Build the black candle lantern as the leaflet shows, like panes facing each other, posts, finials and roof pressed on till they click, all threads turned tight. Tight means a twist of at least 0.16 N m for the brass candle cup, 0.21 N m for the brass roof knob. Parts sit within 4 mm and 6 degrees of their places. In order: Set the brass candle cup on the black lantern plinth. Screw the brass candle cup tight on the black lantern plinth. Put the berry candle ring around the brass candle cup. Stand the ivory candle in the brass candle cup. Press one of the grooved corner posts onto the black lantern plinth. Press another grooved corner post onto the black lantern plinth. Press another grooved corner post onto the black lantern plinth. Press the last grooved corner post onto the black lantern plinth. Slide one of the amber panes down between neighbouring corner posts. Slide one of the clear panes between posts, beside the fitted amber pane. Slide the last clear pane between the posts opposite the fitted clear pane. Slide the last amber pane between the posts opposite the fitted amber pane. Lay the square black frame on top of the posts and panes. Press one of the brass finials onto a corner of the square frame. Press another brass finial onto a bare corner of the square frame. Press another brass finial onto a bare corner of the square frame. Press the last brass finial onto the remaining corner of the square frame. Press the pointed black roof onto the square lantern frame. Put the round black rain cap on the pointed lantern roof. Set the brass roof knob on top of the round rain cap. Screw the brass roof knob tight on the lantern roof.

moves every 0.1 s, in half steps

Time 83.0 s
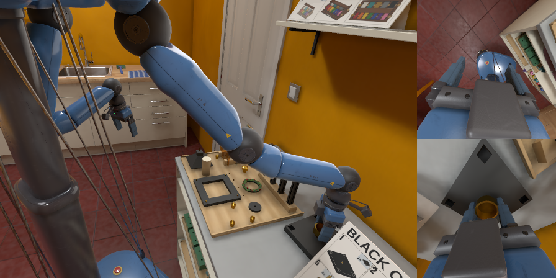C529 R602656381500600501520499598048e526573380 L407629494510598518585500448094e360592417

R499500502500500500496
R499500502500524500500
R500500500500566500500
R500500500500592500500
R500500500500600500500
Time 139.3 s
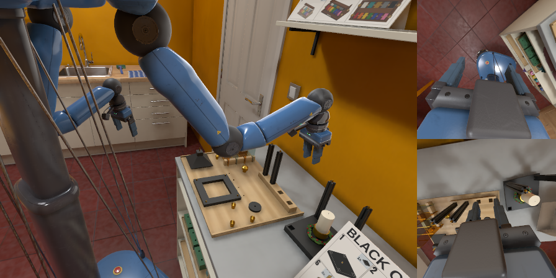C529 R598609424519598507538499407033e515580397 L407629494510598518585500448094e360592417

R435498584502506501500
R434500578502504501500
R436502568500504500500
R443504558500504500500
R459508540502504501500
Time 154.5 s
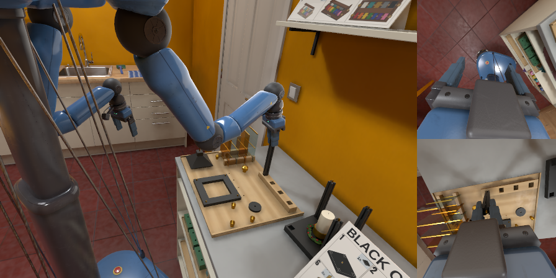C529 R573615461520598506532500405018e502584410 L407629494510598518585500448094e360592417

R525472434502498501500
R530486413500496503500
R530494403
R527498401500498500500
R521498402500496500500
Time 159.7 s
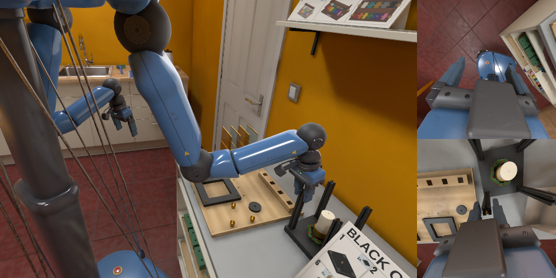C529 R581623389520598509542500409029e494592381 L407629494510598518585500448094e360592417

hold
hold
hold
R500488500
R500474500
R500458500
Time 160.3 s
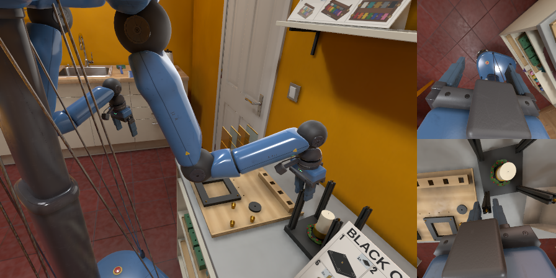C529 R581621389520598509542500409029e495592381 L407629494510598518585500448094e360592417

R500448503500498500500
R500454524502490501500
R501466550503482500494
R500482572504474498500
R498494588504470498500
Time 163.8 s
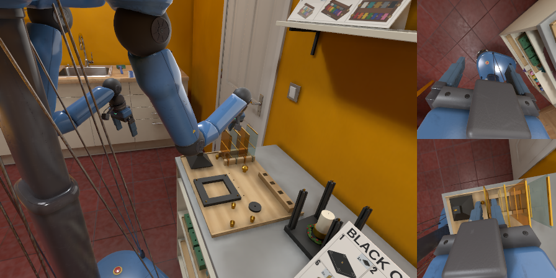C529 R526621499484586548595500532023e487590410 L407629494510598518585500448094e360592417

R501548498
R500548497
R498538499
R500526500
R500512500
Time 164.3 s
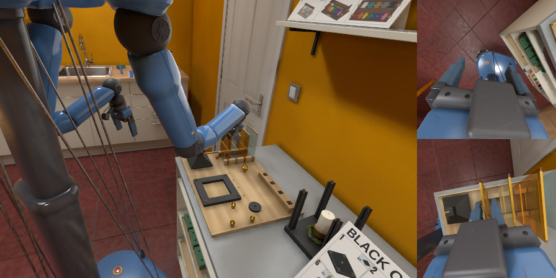C529 R526633499484586548595500532023e486590408 L407629494510598518585500448094e360592417

hold
hold
R500498500500500500477
hold
hold
hold
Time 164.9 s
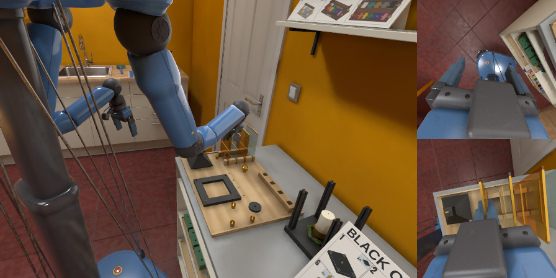C529 R526633499484586548595500532007e486590408 L407629494510598518585500448094e360592417

hold
hold
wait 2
R500486500
R500472500
R500454500
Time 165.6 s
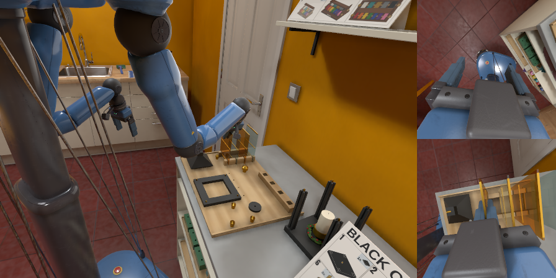C529 R526629499484587547595500532007e486590409 L407629494510598518585500448094e360592417

R500440500
R502426501
R502416497500504500500
R502406487501510498500
R502404474500516497500
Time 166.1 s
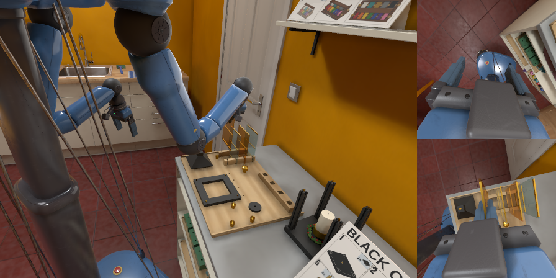C529 R526607497488586549596499527007e488589411 L407629494510598518585500448094e360592417

R500414458501524496500
R500430448504532495500
R500446446505536496500
R503456448504536498500
R506462450506534499500
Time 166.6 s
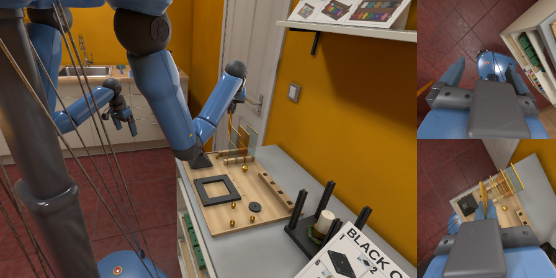C529 R527590483506585552600495496007e485591406 L407629494510598518585500448094e360592417

R510466453506536499500
R516470457504536501500
R518474461505536504500
R523478465505536504500
R526480467503534502500
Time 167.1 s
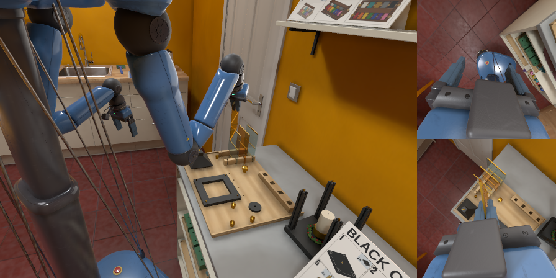C529 R532582472523583551593498462007e483593402 L407629494510598518585500448094e360592417

R532484469503534502500
R539488474504536505500
R542492479504536505500
R548494481502536504500
R553496481501536506500
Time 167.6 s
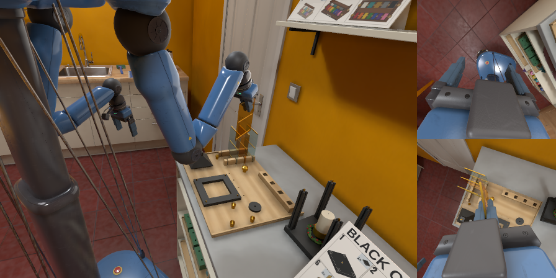C529 R544580465536583544575503433007e485592402 L407629494510598518585500448094e360592417

R553498481501534506500
R551498480502534504500
R552496479502536504500
R551496477502536504500
R550494475502536504500
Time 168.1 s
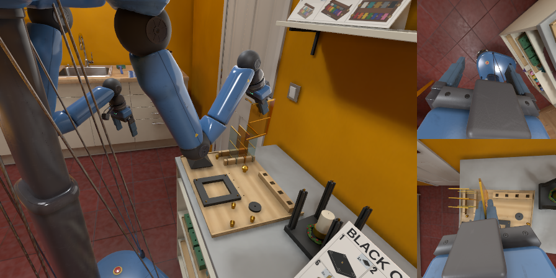C529 R557580460544584533551507414007e491590405 L407629494510598518585500448094e360592417

R549494473503536502500
R549494473503534502500
R548494471503534502500
R547492470504536501500
R546492467504536501500
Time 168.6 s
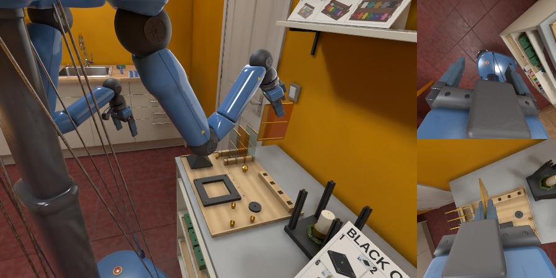C529 R571579452550584519519511402007e498587407 L407629494510598518585500448094e360592417

R545490466503536500500
R543490464503536500500
R542488466504534498500
R541488463504534498500
R541488460504536498500
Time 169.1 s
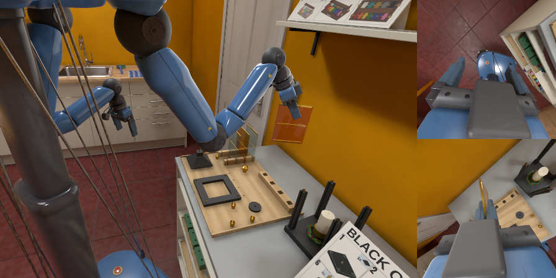C529 R584576442555583503482515403007e504583408 L407629494510598518585500448094e360592417

R539488459504536498500
R539488459504536498500
R539488456504536498500
R541490453502536497500
R543494447501534498500
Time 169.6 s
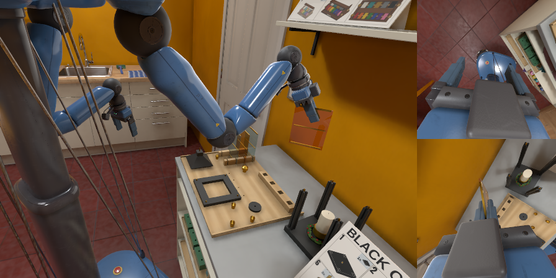C529 R596573429555583486450518415007e511579408 L407629494510598518585500448094e360592417

R545496441500534500500
R547500435499536502500
R549504429498536503500
R547512421497534508500
R546516412495532511500
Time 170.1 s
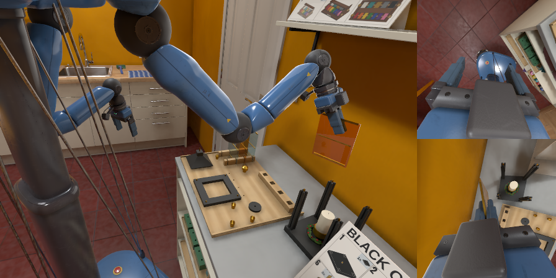C529 R609576409543584467424514436007e522572405 L407629494510598518585500448094e360592417

R542518407495530514500
R536520405495530514500
R528522414496526512500
R518520427496520509500
R509518450497514508500
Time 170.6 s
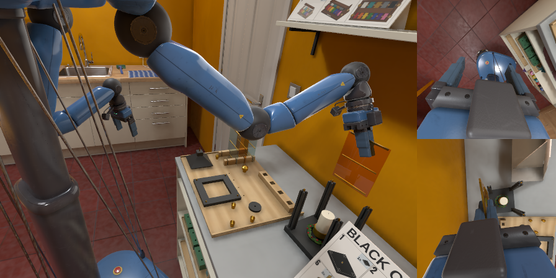C529 R617582386523587455410501456007e532564397 L407629494510598518585500448094e360592417

R504516471496508505500
hold
R498500499500500500500
hold
hold
R500498500
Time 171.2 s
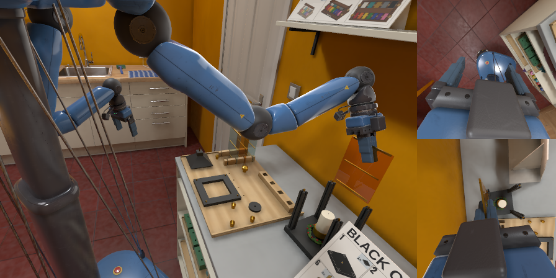C529 R617584384521586454409500458007e533563395 L407629494510598518585500448094e360592417

hold
R500502500
R501508498
R501514498
R500518500
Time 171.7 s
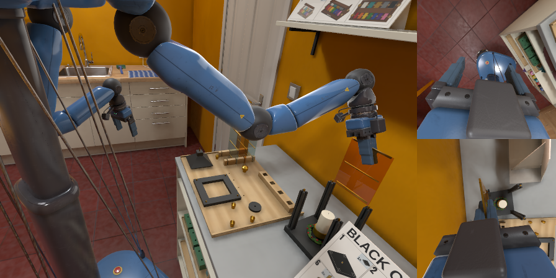C529 R618586384521587454409499458007e533564395 L407629494510598518585500448094e360592417

R500518500
R498516499
R500510497
R500504500
hold
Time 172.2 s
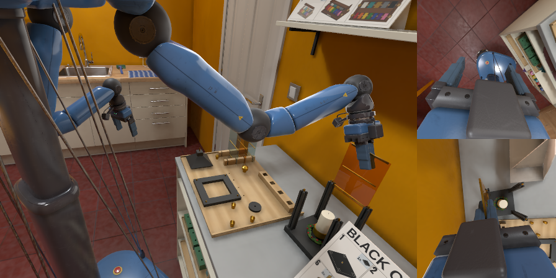C529 R618589384520587455409499458007e532565395 L407629494510598518585500448094e360592417

hold
R498510499
R498522499
R500538500
R500552500
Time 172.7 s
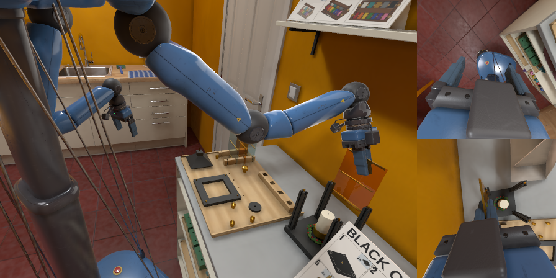C529 R618596384521587454409500458007e531566395 L407629494510598518585500448094e360592417

R500564500
R500568500
R500566500
R498568499
R498568499
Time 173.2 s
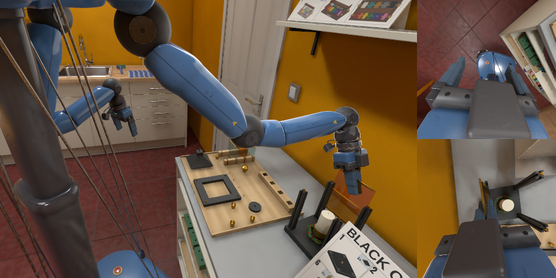C529 R618615384520586454409499458007e528570394 L407629494510598518585500448094e360592417

R500566500
R499556502
R499544502
R500532500
R500522500
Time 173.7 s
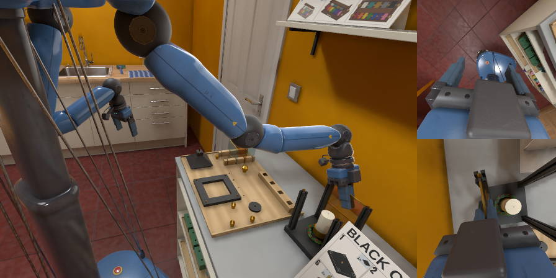C529 R618628384520586454409499458007e528570394 L407629494510598518585500448094e360592417

R500510500
hold
hold
hold
R498502499500500500511
hold
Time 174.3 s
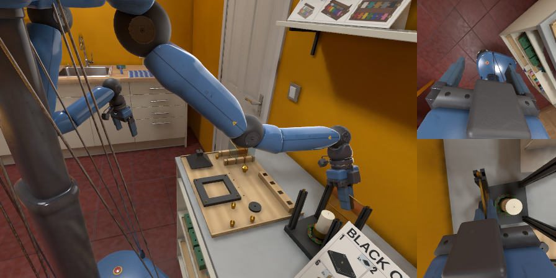C529 R618629384521586454409500458007e528570394 L407629494510598518585500448094e360592417

hold
R500502500
hold
hold
hold
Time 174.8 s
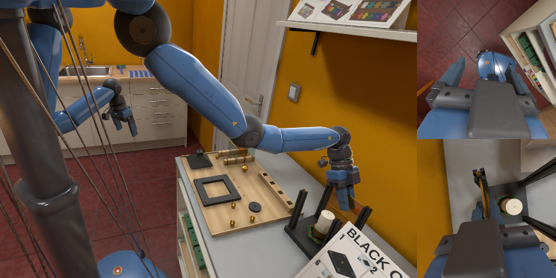C529 R618630384521586454409500458018e528570394 L407629494510598518585500448094e360592417

hold
R500486500
R500470500
R500456500
R497444500
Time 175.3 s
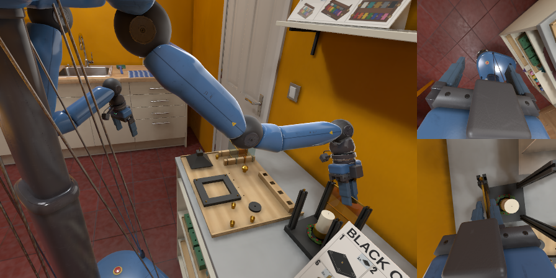C529 R618622384521586454409500458018e527570394 L407629494510598518585500448094e360592417

R498438503502498501500
R497442510502494501500
R493454527504484505500
R486468547506474509505
R483478554507468507500
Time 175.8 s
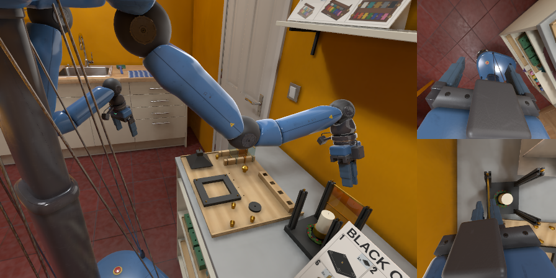C529 R616609392524589461417498445019e526571395 L407629494510598518585500448094e360592417

R480484555507466507500
R479484554505466506500
R479484554505466506500
R475484551505466506500
R474484550505464506500
